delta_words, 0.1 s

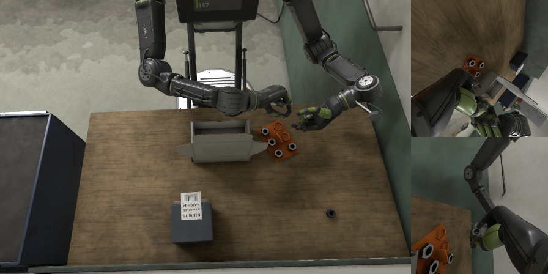R 226 810 434, 66 68 -31, 59 -23 77, 9, tips 16 30 124, 15 64 125, 7 45 63, -10 43 56, -22 42 51. L 263 806 400, -99 -14 -8, 10 -93 36, 22, tips 15 -21 124, 15 -73 126, 6 -44 74, -10 -41 66, -21 -39 59. Base. Camera 1774, -3 92 39, 100 4 0

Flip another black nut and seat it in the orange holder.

R left 1 down 6 tipaway 10 cw 9 close 9t501514496i502487496m500500501r500500500l501500500 L left 36 up 17 near 23 tipnear 7 ccw 1 tipright 11 open 1t500501500i500500500m500500500r500500500l500500499
